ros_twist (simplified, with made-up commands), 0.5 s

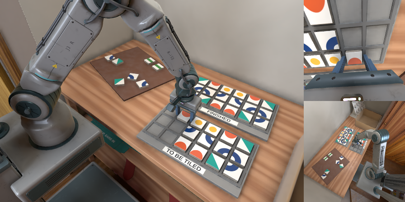R 458 -295 850, 19 1 -98, -7 100 0, 55. Base. Camera -75 -561 1456, 57 47 -67, 64 -77 0

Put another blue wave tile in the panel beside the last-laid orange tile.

twist: {linear: {x: 0.007, y: 0.032, z: 0.058}, angular: {x: 0.00, y: 0.03, z: 0.04}}
gripper: {position: 0.051}
cmd_vel: {linear: {x: 0.000, y: 0.000}, angular: {z: 0.000}}
